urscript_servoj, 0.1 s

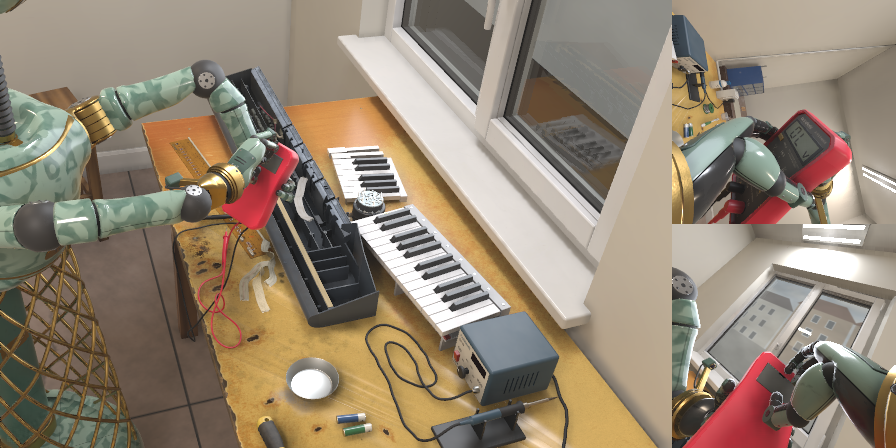R joints 113 1 69 59 36 -28 -88, 453 187 344, 3 79 -61, 23 59 77, 18, tips 14 18 90, 14 61 91, 5 37 62. L joints 121 41 4 93 -88 93 144, 446 189 308, -8 -76 65, -97 20 11, 77, tips 11 2 105, 16 -88 103, 3 -86 106. Torso joints 623. Camera 962 -757 1068, -29 73 -62, 90 42 8
servoj([1.9705, 0.0173, 1.2022, 1.0238, 0.6265, -0.4942, -1.5339]) # right
rq_move(198) # right
set_thumb([0.014, 0.018, 0.090]) # right
set_index([0.014, 0.061, 0.091]) # right
set_middle([0.005, 0.037, 0.062]) # right
servoj([2.1132, 0.7145, 0.0727, 1.6179, -1.5392, 1.6172, 2.5167]) # left
rq_move(13) # left
set_thumb([0.011, 0.002, 0.105]) # left
set_index([0.016, -0.088, 0.103]) # left
set_middle([0.003, -0.086, 0.106]) # left
set_torso([0.623])

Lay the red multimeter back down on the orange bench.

servoj([1.9580, -0.0033, 1.2043, 1.0011, 0.6254, -0.4931, -1.5385]) # right
set_thumb([0.014, 0.017, 0.091]) # right
set_index([0.013, 0.061, 0.091]) # right
set_middle([0.006, 0.037, 0.062]) # right
servoj([2.1158, 0.7143, 0.0719, 1.6200, -1.5391, 1.6165, 2.5160]) # left
rq_move(59) # left
set_thumb([0.013, -0.031, 0.105]) # left
set_index([0.015, -0.070, 0.106]) # left
set_middle([0.004, -0.063, 0.105]) # left
